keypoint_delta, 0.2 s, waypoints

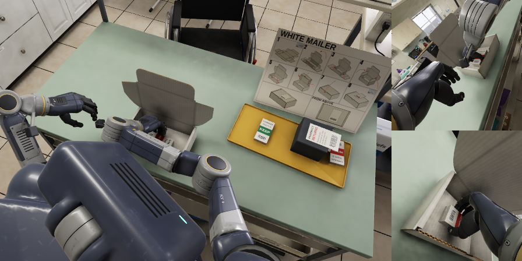R -124 870 523, 24 97 -5, 38 -5 92, 46, tips 14 13 124, 21 74 125, 4 75 125, -13 70 122, -27 70 109. L -329 757 513, 23 97 12, -85 26 -46, 33, tips 15 -22 124, 21 -71 125, 4 -71 125, -13 -71 122, -27 -73 109. Base. Camera 1753, 3 84 54, 100 -4 0

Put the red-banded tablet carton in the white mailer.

R500502500498500495502499503t500498500i500503500m500502500r500504500l500504500 L500501501503498501496500497t500500500m500499500l500500500 B500500500
